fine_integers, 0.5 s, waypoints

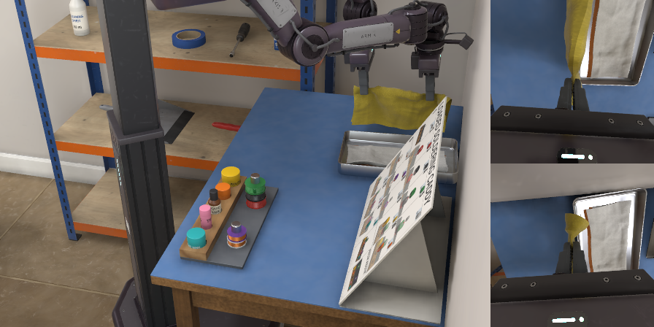R 613 -198 930, 8 -6 -99, -59 -81 0, 2. L 478 -101 931, 8 -6 -99, -59 -81 1, 2. Base. Camera -331 -1544 1755, 26 80 -54, 94 -34 -4
61312,-19826,92995,29489,-9622,1480,225,47808,-10083,93061,29501,-9573,1450,221,0,0,0

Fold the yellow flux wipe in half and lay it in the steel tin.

59938,-22646,93134,29589,-8781,2210,320,46065,-13392,93195,29590,-8778,2179,274,-9,-12,2
